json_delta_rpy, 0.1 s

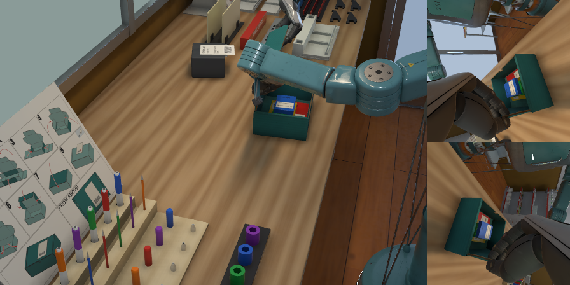R 595 -157 161, 48 47 -74, -75 66 -6, 2, tips 16 36 123, 21 48 124, 4 57 125. L 593 153 160, 49 -46 -74, 74 67 6, 2, tips 15 -37 123, 21 -50 124, 5 -59 124. Base. Camera 386 1484 879, 20 -81 -55, -97 -24 1

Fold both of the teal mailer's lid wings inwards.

{"right": {"position": {"x": -2.1, "y": 0.3, "z": -0.1}, "rotation": {"roll": 0.1, "pitch": 0.6, "yaw": -1.8}, "grip": 0.00}, "left": {"position": {"x": -1.8, "y": -0.3, "z": 0.2}, "rotation": {"roll": -0.1, "pitch": 0.5, "yaw": 1.6}, "grip": 0.01}}
